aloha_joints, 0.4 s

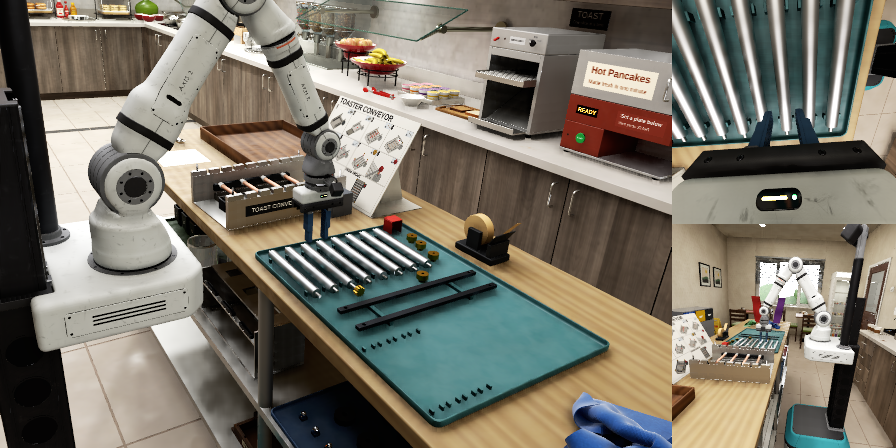R joints -2 28 125 0 26 91, 482 18 71, 0 0 -100, -100 -2 0, 32. Torso joints 582. Base. Camera -152 -1054 635, 50 77 -39, 85 -52 6
[-0.042, 0.489, 2.187, -0.002, 0.462, 1.593, 0.29, 0.582, 0.000, 0.000, 0.000]

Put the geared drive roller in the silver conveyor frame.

[0.078, 0.583, 2.185, -0.005, 0.371, 1.475, 0.29, 0.582, 0.000, 0.000, 0.000]
